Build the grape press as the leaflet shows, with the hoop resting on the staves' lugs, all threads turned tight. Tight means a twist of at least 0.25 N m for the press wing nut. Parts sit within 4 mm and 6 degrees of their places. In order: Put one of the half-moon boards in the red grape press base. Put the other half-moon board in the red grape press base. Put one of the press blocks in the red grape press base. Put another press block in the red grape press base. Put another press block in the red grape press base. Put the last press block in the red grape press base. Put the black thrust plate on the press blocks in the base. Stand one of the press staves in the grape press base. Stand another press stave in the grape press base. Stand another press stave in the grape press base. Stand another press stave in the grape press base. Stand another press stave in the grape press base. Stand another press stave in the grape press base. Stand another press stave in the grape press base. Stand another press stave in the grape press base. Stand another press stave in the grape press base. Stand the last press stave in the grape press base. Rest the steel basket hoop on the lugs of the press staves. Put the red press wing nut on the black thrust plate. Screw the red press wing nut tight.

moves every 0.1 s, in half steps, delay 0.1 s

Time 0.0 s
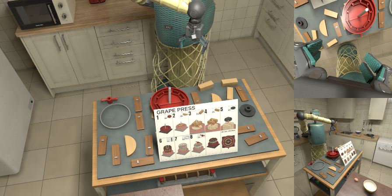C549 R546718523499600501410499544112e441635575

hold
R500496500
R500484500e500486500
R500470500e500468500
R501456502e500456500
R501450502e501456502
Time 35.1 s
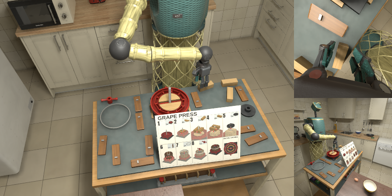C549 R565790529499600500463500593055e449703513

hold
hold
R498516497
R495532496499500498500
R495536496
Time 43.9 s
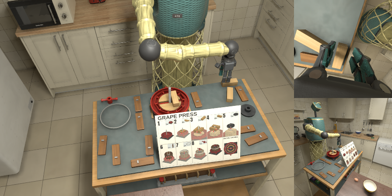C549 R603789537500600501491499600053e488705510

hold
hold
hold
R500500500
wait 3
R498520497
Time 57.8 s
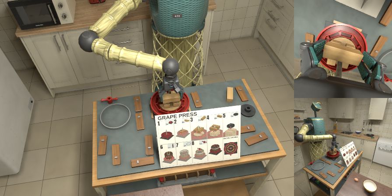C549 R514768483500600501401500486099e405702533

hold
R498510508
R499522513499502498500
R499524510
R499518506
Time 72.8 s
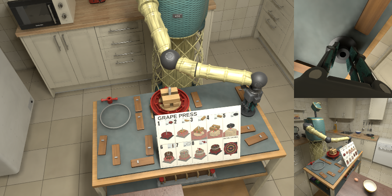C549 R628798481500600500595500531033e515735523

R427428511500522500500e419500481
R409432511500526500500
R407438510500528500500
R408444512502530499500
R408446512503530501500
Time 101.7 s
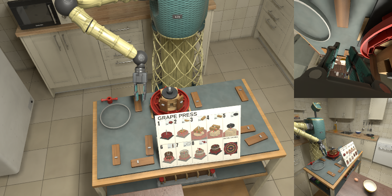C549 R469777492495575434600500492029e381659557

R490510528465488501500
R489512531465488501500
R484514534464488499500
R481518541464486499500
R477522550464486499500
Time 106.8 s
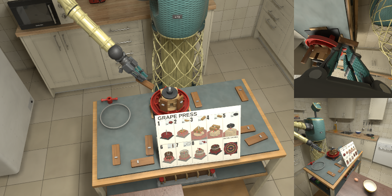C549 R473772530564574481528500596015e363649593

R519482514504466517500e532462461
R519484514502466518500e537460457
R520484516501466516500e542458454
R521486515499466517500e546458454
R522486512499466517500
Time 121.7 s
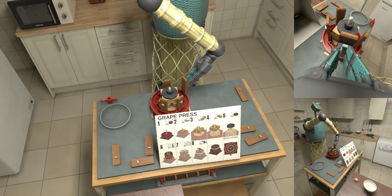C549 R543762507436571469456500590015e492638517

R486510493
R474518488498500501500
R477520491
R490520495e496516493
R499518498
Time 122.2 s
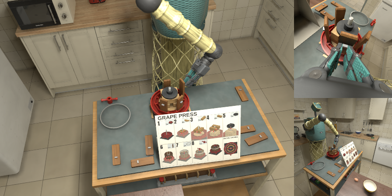C549 R539766505436570469456500590015e491639517

R503516501
R504516502
R501518502
R500522500
R500522500e503522493
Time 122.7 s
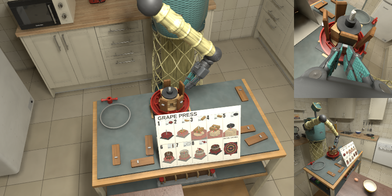C549 R539771505436570469456500590015e492643515

R500514500
hold
hold
R500500500500500500500
hold
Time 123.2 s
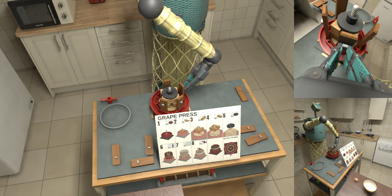C549 R539773505436570469456500590015e493646515

hold
hold
hold
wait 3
R500500500500500500511
hold
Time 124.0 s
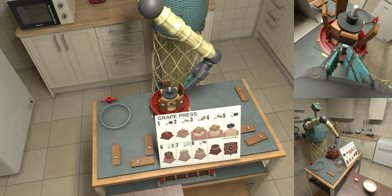C549 R539773505436570469456500590015e493646515

hold
hold
R501494502
R508472505501496497500
R510446505504490495500e477458512
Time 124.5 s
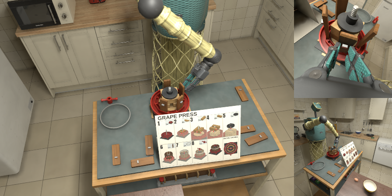C549 R539772505436570469456500590026e493645515

R490424495506482491500e435438518
R464412480507476486500e393424526
R447410470511472484500e368422535
R440418462512470485500e359436540
R434440452512468485500e353460542
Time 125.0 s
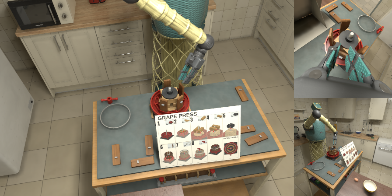C549 R532751501452579463438500579026e472628521

R426462440515468486500e351482541
R419486433514470489500e362504536
R416500428514472489500e372518534
R420512430512474490500e387528532
R421518429513474491500e402534529
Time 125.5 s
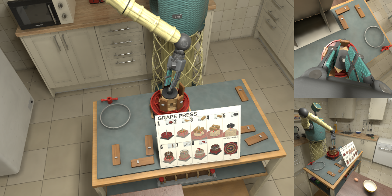C549 R511745484473589463419500558026e435625532

R422524431513476494500e414542525
R421526429512478492503
R421530429512478492500
R424534430511478495500e445546514
R428534432512478497500e456546509
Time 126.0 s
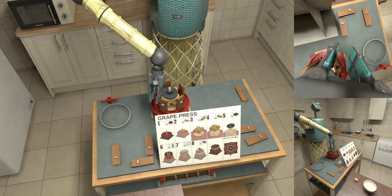C549 R490752465487595470408500539029e412635539

R427536430512478497500e463550505
R426536429512478497500e469552501
R426538433512480497500e476556496
R426538433511480498500
R426540433511478498500
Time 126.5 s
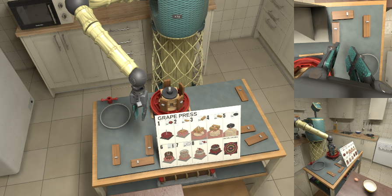C549 R469762446496598480402500520029e402650540

R428538432511478498500e497558485
R428540432512480500500e508562479
R425542432513480501500e517564475
R430544431513480501500e527568471
R434546433510480501500
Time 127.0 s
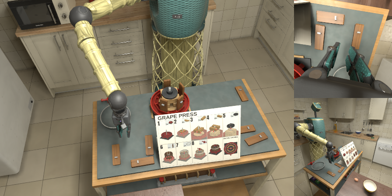C549 R448773427500600492400500501029e403666534

R438552437510480501500
R448566445508484502500
R466574458505490504500
R485562476
R498540494e513536491
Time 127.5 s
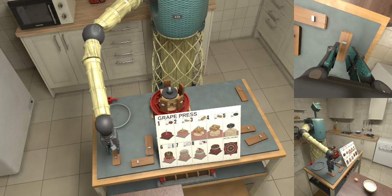C549 R434790413501600501401501487029e416686524

R503518501e503516498
Re498508501
R503498498
R503502501
hold
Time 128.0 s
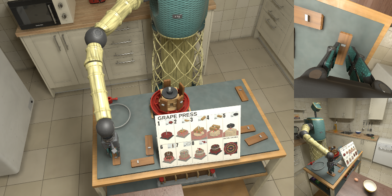C549 R434794413500600500401500487029e418691524

hold
hold
hold
R504512500502498499500
R507524500
R506528501500498500500
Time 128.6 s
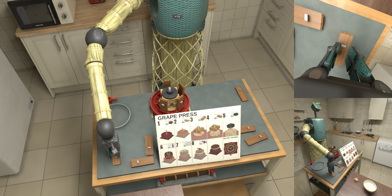C549 R435796413500600501401501486029e419692523

R503522501
R501512502
hold
hold
R500498500500500500479
hold
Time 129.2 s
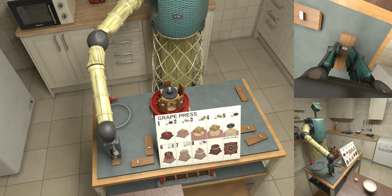C549 R435800413500600500401500486029e420695523

hold
hold
hold
hold
R501476502496498500500
R502456503492494498500
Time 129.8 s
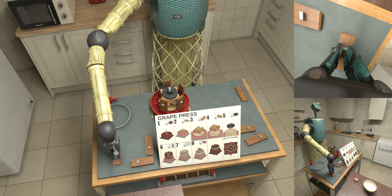C549 R435800413500600500401500486015e420695523

R504456507482486495500
R509470511475480495500
R510478512473476491500
R511478514472476490500
R513480520472476490500e427490554
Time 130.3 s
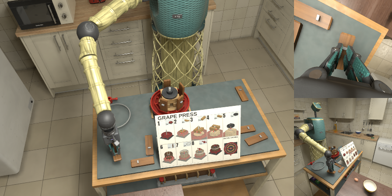C549 R437791415505598483404500472015e406685531

R517476527474476488500
R520478535474476486500
R523478540474476486500
R526478548475476483500
R527478554475476483500e434520568
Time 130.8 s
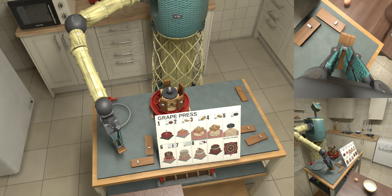C549 R441786422521590462413500451015e388682546

R528478558476476482500e438528570
R532478560478476481500e442532573
R533476562478476481500e447540572
R533478567480476480500
R533478569480476477500
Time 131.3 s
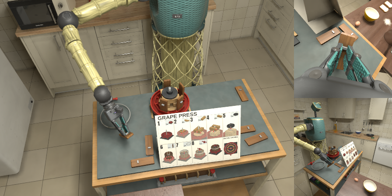C549 R450779438544575451425500434015e373688564

R533476569479476475500
R534478571482474476500
R534478571482474476500
R534478571483476473500e481562562
R534480571484476472500e483546556
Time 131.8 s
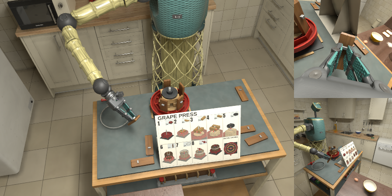C549 R459773457568555452442500419015e363703584

R532480572485476474500e489548552
R532482572487476473500
R533482574489476472500
R532482577489474472500
R531482578491474470500
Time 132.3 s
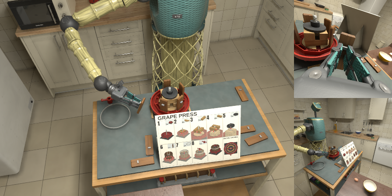C549 R467767476588530462460501408015e360715598

R532484577492476469500
R538488573492476469500
R540494567494478473500e510546512
R538504540495486482500
R532514513
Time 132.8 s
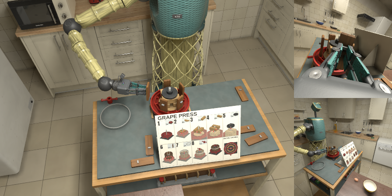C549 R477763496598504481481501402015e361725605

R521512499
R511508498
hold
hold
hold
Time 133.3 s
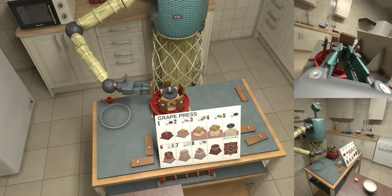C549 R481766497599500483483500401015e362729604

R503500501
hold
hold
R516504499502498499500
R529512498
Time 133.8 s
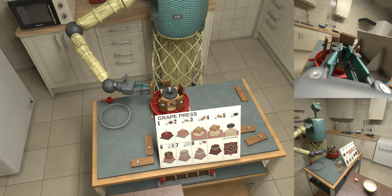C549 R481766497599501483483500401015e362729604

R531516497
R525516498
R514514500
R504514502
R498514501
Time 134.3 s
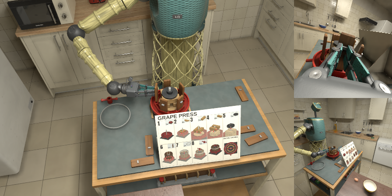C549 R487770496599500484484501401015e365733600

R498514501
R500514500
R502518499
R503522501
R503520501
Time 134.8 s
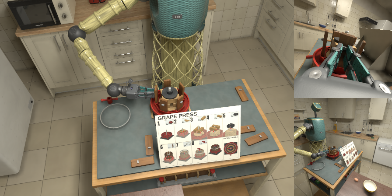C549 R487775496599500484484501401015e366735600

hold
hold
R501500502
hold
R501500502500500500511
hold
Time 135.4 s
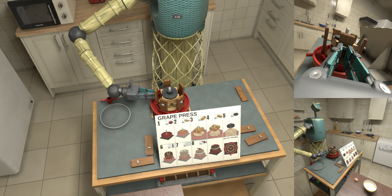C549 R487777497599500484484501401015e366736600

hold
R502500499
R499498498
R478494495501500502500
R459484488503500508500
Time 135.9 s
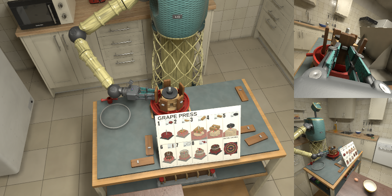C549 R487777497599500484484501401026e366736600

R466466465502498518500e489464490
R484448441502496525500e496458464
R505442433505496530500e503446441
R518440436506496532500
R532440442503498531500
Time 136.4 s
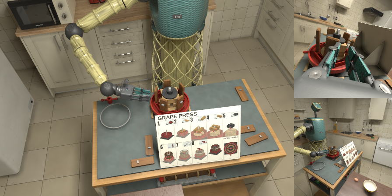C549 R480767486597517486486501401026e364725594

R543442444503498531500
R551442446504498533500
R558440446503496534500
R565440449503496534500e543424408
R568440454504498536500
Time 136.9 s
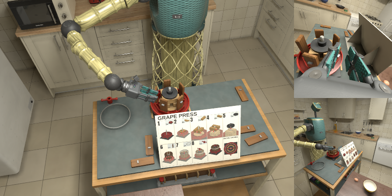C549 R492751470589545490489501401026e370706572

R570440457504498536500
R572438461502496537500
R573442465502496537500e575406416
R568446473502498532500e573418429
R553458483502498525500e563438446
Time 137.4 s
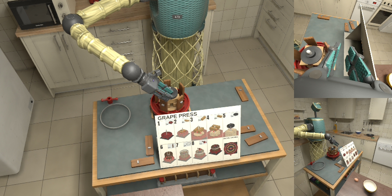C549 R510735458569572495492501400026e387682547

R528478492500498514500e533462474
R506496498
hold
hold
R503500501
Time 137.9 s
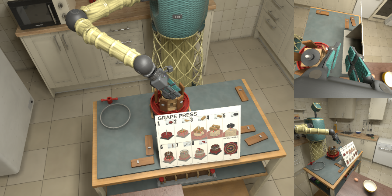C549 R517730456560580496493501400026e395673540

B500500507
B500500521
R504500500 B500500538
B500500552
B500500562
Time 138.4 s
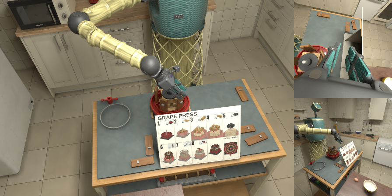C549 R529730455561579500499500400026e402674532

R506500501 B501500566
B501500566
B500500559
B500500548
B501500533
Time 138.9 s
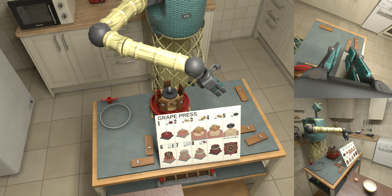C549 R575730458559580514522501403026e433673503

R496498500 B501500516
hold
R494498499
R498498501
hold
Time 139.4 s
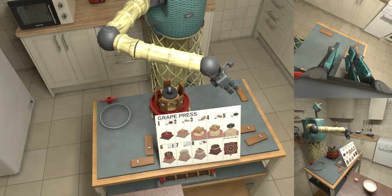C549 R586730461558580518528501404026e442673497

hold
hold
hold
R517510501497500509500
R536522501494502520500
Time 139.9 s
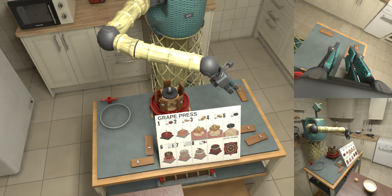C549 R586730461558579518528500404026e442673497

R554530503491504530500
R560536504489504535500e606454480
R560538502489502535500
R559542500489502535500
R558546498488504536500
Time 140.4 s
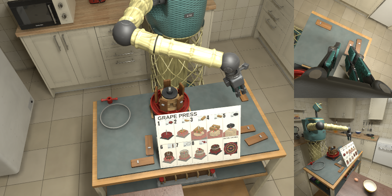C549 R599738461536593511526501404026e466663492

R560548497488504536503e637480498
R561554494490504537500e640498503
R559564493490504537500e647506510
R555574486489504535500e647524515
R550582482489504535500e642542521
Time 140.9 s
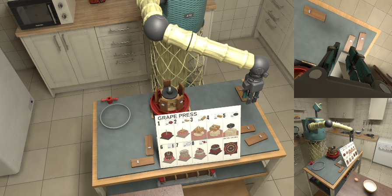C549 R614753459503600502523501403029e502660492

R540584481490504537500
R530582481490502537500
R520582480489502535500
R511584481489502535500e612582542
R507584481491502534500e601594547
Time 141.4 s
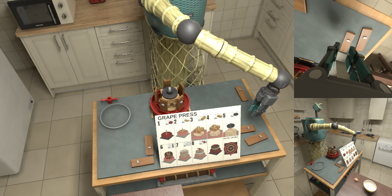C549 R624775453469595495520501402029e539674499

R504584483492502529500e586598549
R503566491494502516500
R502546499
R497522499
R496510500
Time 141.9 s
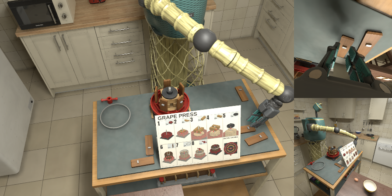C549 R626793450451587491518500402029e558695509

hold
hold
hold
hold
R485492495503502501500
